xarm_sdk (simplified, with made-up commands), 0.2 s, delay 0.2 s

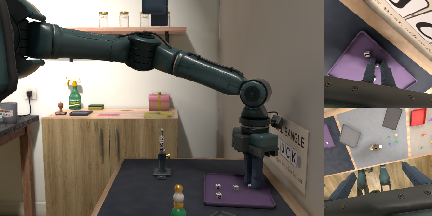R 391 -144 1059, 0 0 -100, 0 -100 0, 110. L 593 258 722, 0 0 -100, 41 -91 0, 15. Base. Camera 410 -530 1008, -3 99 -14, 100 3 0
right.set_servo_cartesian([390.8, -144.2, 1059.3, 180.0, 0.0, 0.0])
right.set_gripper_position(850)
left.set_servo_cartesian([592.8, 257.5, 722.4, -179.9, -0.1, 24.5])
left.set_gripper_position(117)
base.move(0.0, 0.0, 0.0)

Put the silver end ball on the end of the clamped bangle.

right.set_servo_cartesian([390.8, -144.2, 1059.2, 180.0, 0.0, 0.0])
left.set_servo_cartesian([593.0, 257.6, 720.6, -179.9, -0.1, 24.5])
left.set_gripper_position(58)
base.move(-0.1, 0.0, 0.0)
